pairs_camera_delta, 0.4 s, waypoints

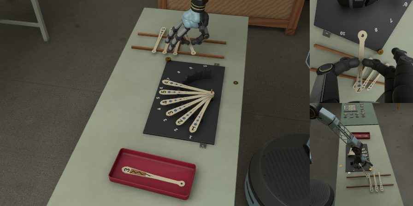R 160 -272 1550, -11 71 69, -98 3 -19, 5, tips 0 -16 158, 30 95 177, 0 12 161, -30 99 175. Camera 1008, -4 -70 -71

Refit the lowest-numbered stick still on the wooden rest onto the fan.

position x=+7 y=+65 z=-80 rotation rx=-1.3 ry=-11.1 rz=-11.1 grip=-5 thumb thumb_x=+0 thumb_y=+3 thumb_z=-2 index index_x=+0 index_y=+0 index_z=+0 middle middle_x=+0 middle_y=-8 middle_z=-4 ring ring_x=+0 ring_y=-3 ring_z=+1
